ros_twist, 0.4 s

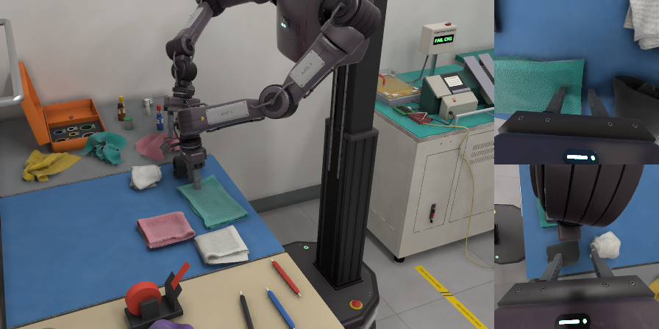R 445 -172 924, 24 34 -91, 97 -1 26, 57. L 440 -64 796, 0 13 -99, 0 -99 -13, 44. Base. Camera 909 1388 1744, -36 -79 -50, -91 42 -1

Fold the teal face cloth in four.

right_twist: {linear: {x: 0.001, y: -0.001, z: 0.000}, angular: {x: 0.00, y: 0.00, z: 0.00}}
right_gripper: {position: 0.057}
left_twist: {linear: {x: 0.001, y: 0.015, z: -0.001}, angular: {x: 0.11, y: 0.00, z: 0.00}}
left_gripper: {position: 0.023}
cmd_vel: {linear: {x: 0.000, y: -0.001}, angular: {z: -0.002}}
